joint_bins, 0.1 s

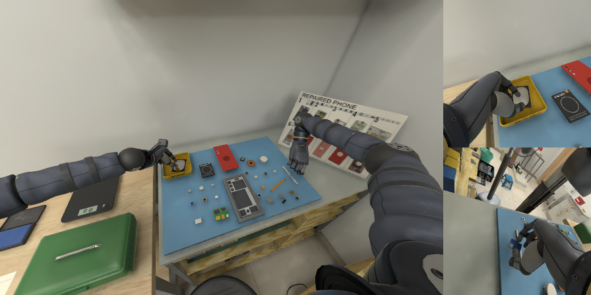R joints 73 55 -85 57 105 -112 -149, 463 -457 921, -4 1 -100, -89 45 4, 8, tips 18 30 107, 18 62 108, 6 44 67, -10 41 59, -21 41 54. L joints 83 40 -101 99 46 -41 95, 608 76 958, 3 -47 -88, -100 -7 0, 6, tips 15 -32 125, 16 -62 126, 7 -44 74, -10 -40 66, -21 -39 59. Torso joints 740. Base. Camera 131 -20 1458, 71 -18 -68, -24 -97 0

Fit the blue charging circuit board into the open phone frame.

128 131 129 145 129 127 139 0 128 128 128 128 128 128 128 128 128 128 128 128 128 128 128 128 128 128 128 128 128 128 14 128 128 128 128 128 128 128 128 128 128 128 128 128 128 128 128 128 128 128
